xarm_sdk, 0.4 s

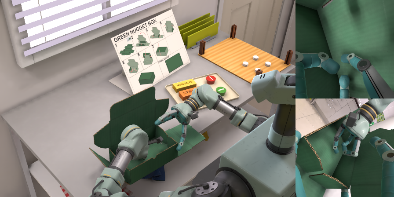R 522 -72 100, 3 95 -30, 87 12 48, 142, tips 0 -94 141, 56 32 151, -77 45 142. L 554 25 16, 35 -36 -86, -94 -15 -32, 10, tips 0 -1 146, 17 -9 108, -16 -10 108. Base. Camera -269 710 1164, 58 -52 -63, -66 -75 0
right.set_servo_cartesian([521.9, -72.0, 100.4, 121.9, -56.0, 151.0])
right.set_gripper_position(850)
right.move_thumb(0.0, -93.5, 140.5)
right.move_index(55.6, 32.2, 151.0)
right.move_middle(-77.1, 44.9, 142.2)
left.set_servo_cartesian([553.9, 25.4, 15.5, -159.6, -23.0, -89.4])
left.set_gripper_position(59)
left.move_thumb(0.0, -0.8, 145.5)
left.move_index(16.7, -9.2, 107.7)
left.move_middle(-16.3, -9.8, 108.3)
base.move(0.0, 0.0, 0.0)

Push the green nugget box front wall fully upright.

right.set_servo_cartesian([522.8, -70.3, 99.5, 121.4, -55.9, 151.3])
right.move_thumb(0.0, -99.3, 136.3)
right.move_index(64.1, 36.6, 148.2)
right.move_middle(-85.1, 50.9, 135.3)
left.set_servo_cartesian([551.1, 23.9, 7.8, -160.5, -23.0, -89.3])
left.set_gripper_position(118)
left.move_thumb(0.0, 15.6, 153.9)
left.move_index(16.7, -9.2, 107.6)
left.move_middle(-16.3, -9.9, 108.2)
